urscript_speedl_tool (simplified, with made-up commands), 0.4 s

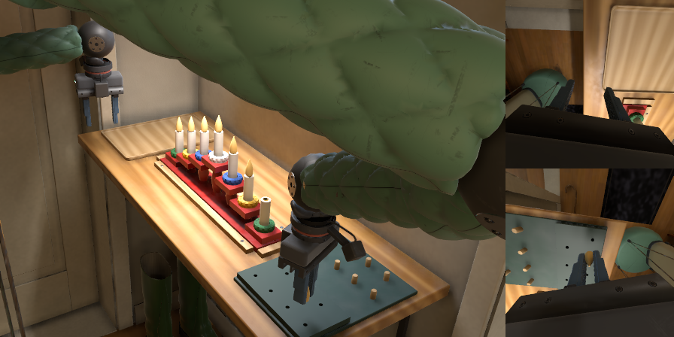R 117 607 723, 0 100 0, -58 0 -81, 14. L -359 577 1328, 0 100 0, 92 0 38, 56. Base. Camera 684, 2 47 88, 100 -5 0

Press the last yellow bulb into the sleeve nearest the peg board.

right: speedl(in_tool([-0.153, -0.135, -0.069, 0.00, 0.00, 0.00]), a=5)
right: rq_move(255)
left: speedl(in_tool([0.001, 0.001, 0.001, 0.00, 0.00, 0.00]), a=5)
left: rq_move(125)
set_base([0.000, 0.000, 0.000])
